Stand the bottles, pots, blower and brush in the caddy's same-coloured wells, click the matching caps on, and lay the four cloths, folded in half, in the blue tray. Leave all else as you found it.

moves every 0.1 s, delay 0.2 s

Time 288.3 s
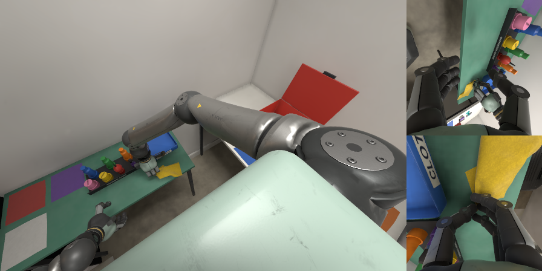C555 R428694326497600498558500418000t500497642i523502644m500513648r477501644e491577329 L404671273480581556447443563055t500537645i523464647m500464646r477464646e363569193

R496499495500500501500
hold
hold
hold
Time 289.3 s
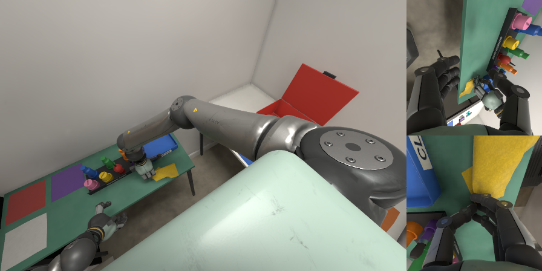C555 R424694323496600497558500418000t500497642i523502644m500513648r477501644e487578326 L404670273480581556447443563055t500537645i523464647m500464646r477464646e363570193

hold
R503499495500499500500
R505499490500497500500
R507499487500496500500
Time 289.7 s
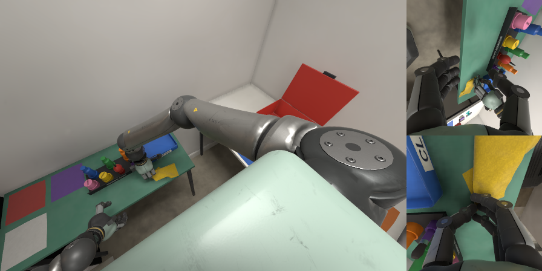C555 R424694323496600497558500418000t500497642i523502644m500513648r477501644e487578326 L404670273480581556447443563055t500537645i523464647m500464646r477464646e363570193

R507499487500496500500
R507499487500496500500
R507499486500496500500
R507499486500496500500
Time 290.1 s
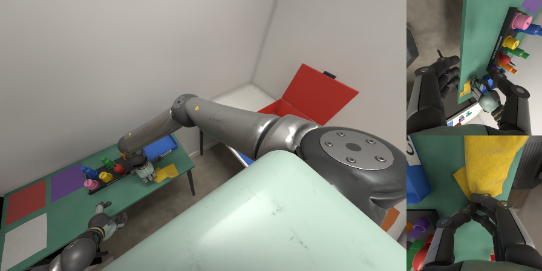C555 R426694318496600497562500422000t500497642i523502644m500513648r477501644e488578327 L404670273480581556447443563055t500537645i523464647m500464646r477464646e363570193

R506499488500496501500
R506499489500497500500
R506499490500497500500
hold
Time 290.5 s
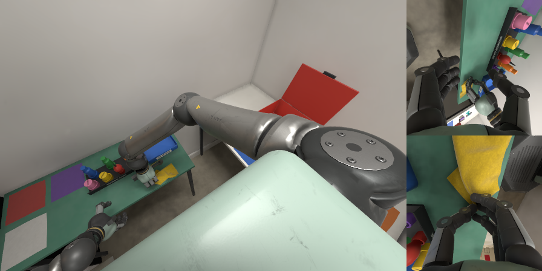C555 R428694313496600497567500426000t500497642i523502644m500513648r477501644e490578328 L404670273480581556447443563055t500537645i523464647m500464646r477464646e363570193

R502500498
hold
hold
hold
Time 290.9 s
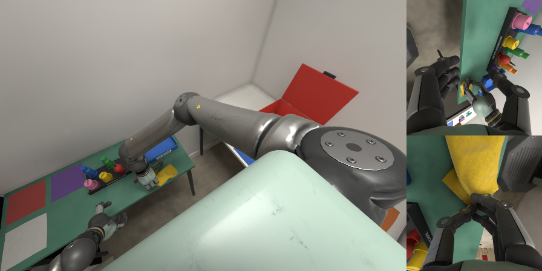C555 R429695311496600497568500427000t500497642i523502644m500513648r477501644e490578328 L404670273480581556447443563055t500537645i523464647m500464646r477464646e363570193

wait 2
Rt500504498i500502500m500491496r500502500
Rt500496501i500507502m500496498r500507502
Rt500489502i500511502m500500498r500512502
Rt500487503i500510502m500501499r500511502
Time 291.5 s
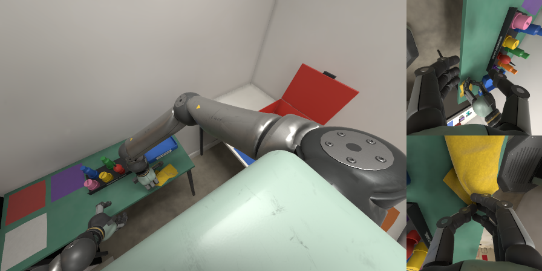C555 R429695311496600497568500427000t500497642i523503644m500513648r477501644e490578328 L404670273480581556447443563055t500537645i523464647m500464646r477464646e363570193

Rt500488502
Rt500494501
hold
Rt500499500i500501500m500502500r500502500
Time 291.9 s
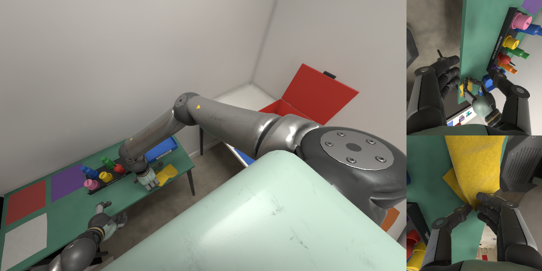C555 R429695311496600497568500427010t500485645i523513646m500513646r477513646e490578328 L404670273480581556447443563055t500537645i523464647m500464646r477464646e363570193

Rt500496500i500505500m500505500r500505500
R501498500t500499500i500501500m500502500r500502500
R501493500t500496500i500504500m500504500r500504500
R501488500t500494500i500506500m500506500r500506500
R502486499t500493500i500507500r500506500e500488504
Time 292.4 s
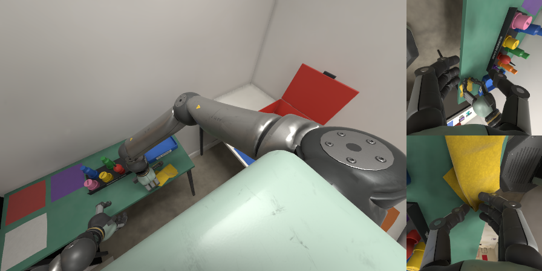C555 R429694311496600497568500427017t500482645i523516646m500516647r477516646e490578328 L404670273480581556447443563055t500537645i523464647m500464646r477464646e363570193

R502485500t500495500m500505500r500505500
R505484502
R509486505500502501500
R516489511501503502500
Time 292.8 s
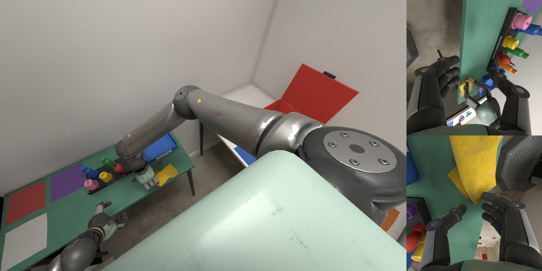C555 R429689311496600497568500427027t500477645i523522646m500522647r477522646e490573330 L404671273480581556447443563055t500537645i523464647m500464646r477464646e363570193

R522493514502504503500
R525494517502505504500
R527494519502506504500
R528494519502506504500
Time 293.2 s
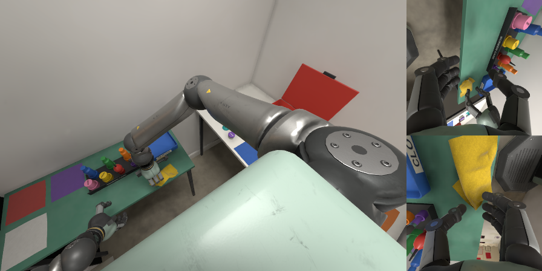C555 R436684316492600499564504424030t500476645i523523646m500523647r477523646e497570337 L404671273480581556447443563055t500537645i523464647m500464646r477464646e363570193

R528494518502505504500
R526494517502505503500
R523494516502505503500
R518495512502503502500e519494508
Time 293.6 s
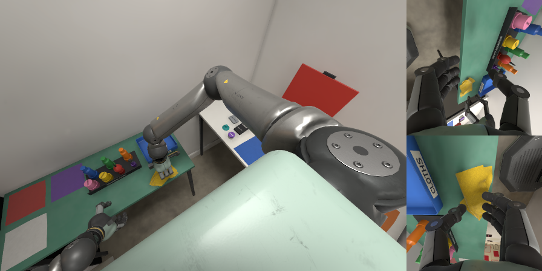C555 R448682324487599503557510419030t500476645i523523646m500523647r477523646e511568346 L404671273480581556447443563055t500537645i523464647m500464646r477464646e362570193

R513497508501502502500e512494505
R507498503e506498502
hold
hold
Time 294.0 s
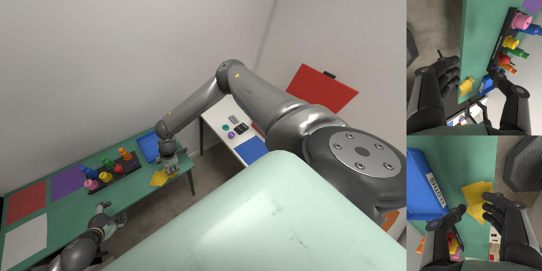C555 R454680328484599506553514417030t500476645i523523646m500523647r477523646e520565349 L404671273480581556447443563055t500537645i523464647m500464646r477464646e362570193

R498504503502500499500t500501500m500499500r500499500
R494509506503500498500t500505500i500496500m500496500r500496500
R491514508504500497500m500495500r500495500
R490517509505501497500t500504500i500496500
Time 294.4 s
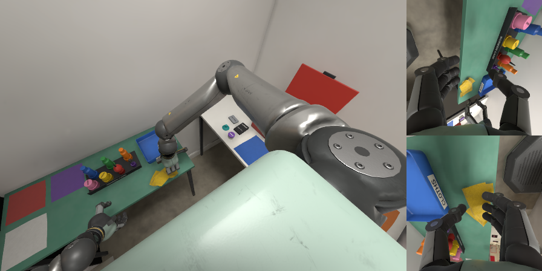C555 R453682330485599507553515417029t500476645i523523646m500523647r477523646e520565349 L404671273480581556447443563055t500537645i523464647m500464646r477464646e362570193

R492518508504501497500t500502499i500499500m500499500r500499500
R495517505503500499500t500506498i500497499m500497499r500497499
R499515502t500501500i500499500m500499500r500499500
R501513500
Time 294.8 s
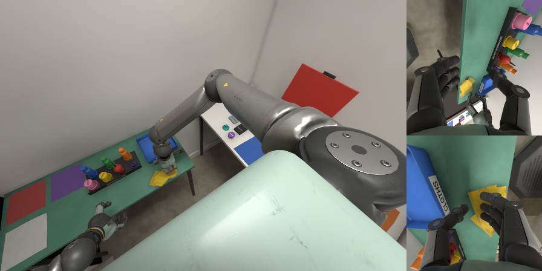C555 R450689334489599513553517417021t500480645i523519646m500519647r477519646e512570345 L404671273480581556447443563055t500537645i523464647m500464646r477464646e363570193

R502509500500500500500t500498501
R502506500
R501504499
R501503499
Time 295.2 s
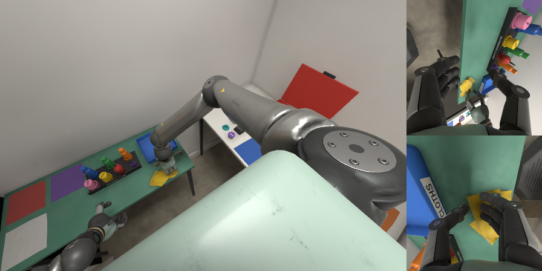C555 R449694334489598514554518417019t500481645i523519646m500518646r477518646e511574343 L404671273480581556447443563055t500537645i523464647m500464646r477464646e362570193

R501502500
hold
hold
hold
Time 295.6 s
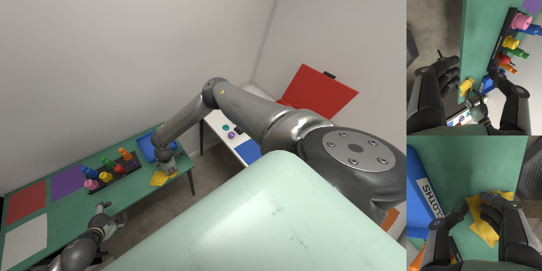C555 R449696334489598514554518417019t500481645i523518646m500518646r477518646e510575343 L404671273480581556447443563055t500537645i523464647m500464646r477464646e362570193

R501501500
hold
Rm500501500
Ri500500501
hold
R502500499
R503501496m500501501
R505501494i500500501
R507500492r500501500
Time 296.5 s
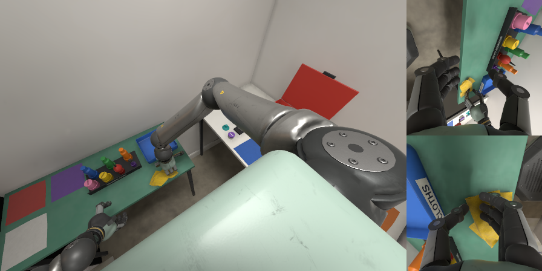C555 R449696334489598514554517417019t500481645i523518646m500518646r477517646e510575343 L404671273480581556447443563055t500537645i523464647m500464646r477464646e362570193

R507500491i500503501
R507500491
R507500491t500498500i500505501m500504500r500502500
R507500492t500495500i500510501m500508500r500505500
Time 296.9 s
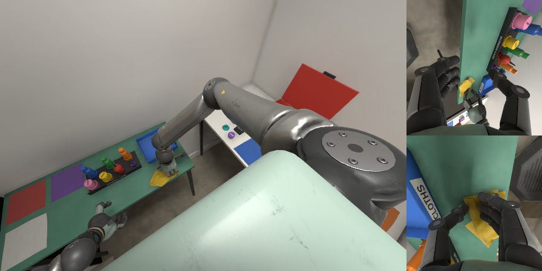C555 R451696331489598514554518417018t500481645i523515646m500517646r477518646e511576343 L404671273480581556447443563055t500537645i523464647m500464646r477464646e362570193

R506498493t500491500i500514501m500513500r500509500
R504494496t500489500i500519500m500516500r500514500
R503489498t500490500i500519500m500516500r500514500e500491503
R502487499i500509499m500506500r500507500
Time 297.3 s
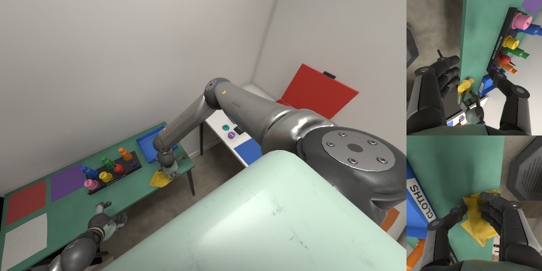C555 R453696328489598514554518418024t500479645i523519646m500520646r477520646e512576344 L404671273480581556447443563055t500537645i523464647m500464646r477464646e362570193

R503488497501500501500i500499500m500499500r500502500
R506491494505500504500i500495500r500499500
R510495491508501507500
R514499488511501509500
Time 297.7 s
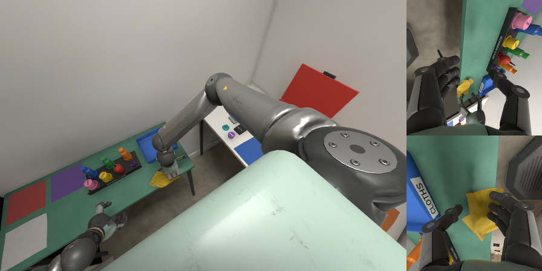C555 R454691327488598514553518418048t500468645i523536646m500534646r477532646e513572345 L404671273480581556447443563055t500537645i523464647m500464646r477464646e363570193

R516500486512501510500e513515500
R516500485512501510500e515521498
R515500486512501510500e511519497
R513502487512500510500
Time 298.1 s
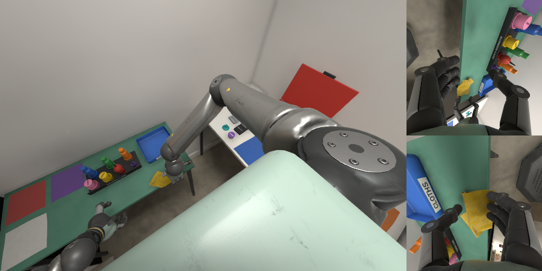C555 R458690323477593529549537421047t500467645i523532647m500532646r477532646e517576346 L404671273480581556447443563055t500537645i523464647m500464646r477464646e362570193

R512505489511500509500
R510509491509501507500
R508513493506501505500
R506516495505500503500
